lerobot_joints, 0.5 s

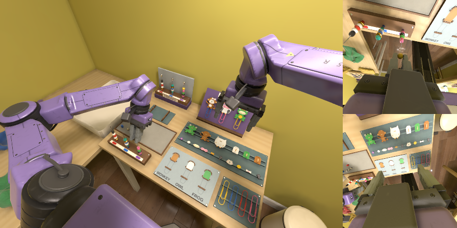R joints 134 1 57 77 114 93 -151, 488 39 286, 0 0 -100, 0 -100 0, 94. L joints 55 82 124 122 46 144 167, 325 339 149, -42 -1 -91, 2 -100 0, 15. Torso joints 770. Base. Camera 118 42 653, 57 36 -74, 53 -85 0
{"right_j1.pos": 134.3, "right_j2.pos": 1.3, "right_j3.pos": 57.0, "right_j4.pos": 77.5, "right_j5.pos": 113.8, "right_j6.pos": 92.6, "right_j7.pos": -151.0, "right_grip.pos": 100, "left_j1.pos": 55.4, "left_j2.pos": 81.6, "left_j3.pos": 123.6, "left_j4.pos": 122.4, "left_j5.pos": 45.8, "left_j6.pos": 143.6, "left_j7.pos": 167.2, "left_grip.pos": 16, "t1.pos": 770.0, "forward.pos": 0.0, "left.pos": 0.0, "turn_left.pos": 0.0}

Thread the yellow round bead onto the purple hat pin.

{"right_j1.pos": 134.3, "right_j2.pos": 1.3, "right_j3.pos": 57.0, "right_j4.pos": 77.5, "right_j5.pos": 113.8, "right_j6.pos": 92.6, "right_j7.pos": -151.0, "right_grip.pos": 100, "left_j1.pos": 53.2, "left_j2.pos": 82.3, "left_j3.pos": 123.2, "left_j4.pos": 123.1, "left_j5.pos": 47.7, "left_j6.pos": 139.1, "left_j7.pos": 170.0, "left_grip.pos": 11, "t1.pos": 770.0, "forward.pos": -0.1, "left.pos": 0.0, "turn_left.pos": 0.0}
